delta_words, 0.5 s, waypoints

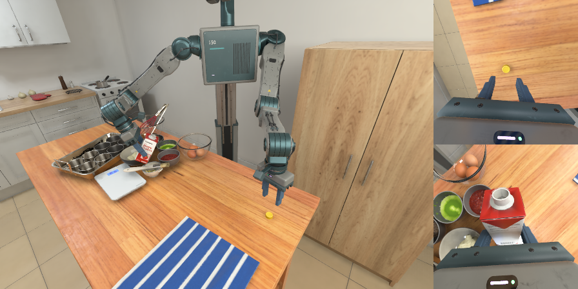R -342 452 760, 37 92 7, 18 0 -98, 55. L 168 506 503, 1 100 0, -61 1 79, 46. Camera 1504, -2 50 87, 100 4 0

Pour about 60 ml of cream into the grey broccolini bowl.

R left 8 down 2 near 52 cw 23 tipright 8 close 3 L right 0 tipaway 0
